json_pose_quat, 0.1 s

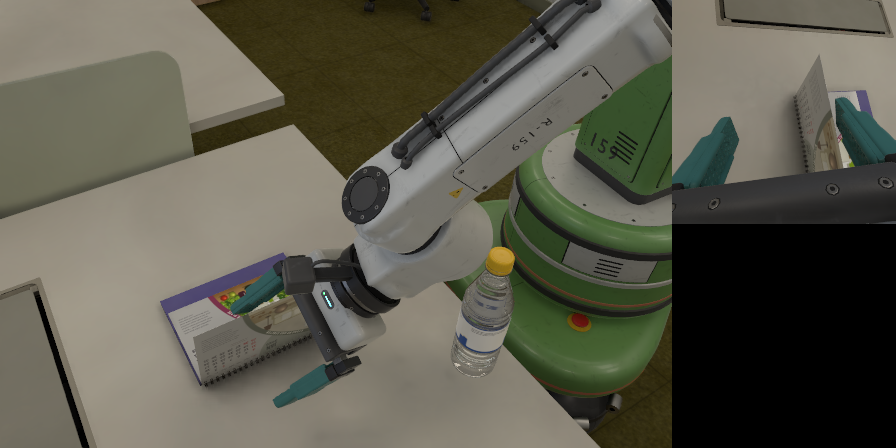R 774 247 105, 65 -27 -72, 6 -92 39, 94. Camera 882 608 635, -33 -65 -69, -89 45 1
{"arm": {"position": [0.774, 0.247, 0.105], "rotation": [0.179, 0.921, 0.096, 0.332], "gripper": 0.094}}

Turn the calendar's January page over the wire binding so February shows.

{"arm": {"position": [0.780, 0.242, 0.098], "rotation": [0.205, 0.928, 0.099, 0.296]}}
